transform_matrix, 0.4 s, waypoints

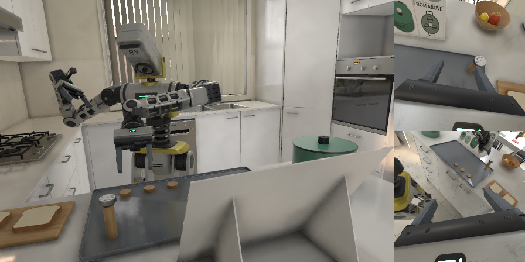R 260 -256 309, 33 76 -56, 91 -11 40, 110. L 645 197 172, 68 33 -65, 43 -90 0, 72. Base. Camera 1267 540 430, -94 -24 -23, -24 97 -4
right matrix: -0.242 0.911 0.333 0.260 0.640 -0.108 0.760 -0.256 0.729 0.397 -0.558 0.309; gripper: 0.110
left matrix: 0.588 0.430 0.685 0.645 0.278 -0.903 0.328 0.197 0.759 -0.003 -0.651 0.172; gripper: 0.072
base: 0.000 0.000 0.000

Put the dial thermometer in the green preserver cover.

right matrix: -0.242 0.911 0.332 0.260 0.640 -0.108 0.761 -0.256 0.729 0.397 -0.557 0.308
left matrix: 0.601 0.346 0.720 0.690 0.222 -0.938 0.265 0.140 0.767 0.000 -0.641 0.166
